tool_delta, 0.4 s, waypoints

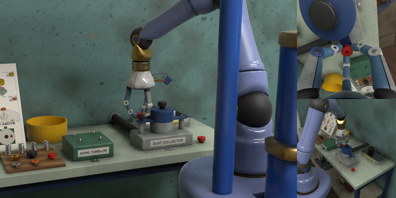R -21 408 1605, 0 100 1, -46 1 -89, 21, tips 0 -19 145, 18 10 145, -15 9 146. Base. Camera 521, 0 22 98, 100 -1 0

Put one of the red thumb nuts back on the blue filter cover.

R501500496500500513485t500508496i487494494m511494494 B500500500
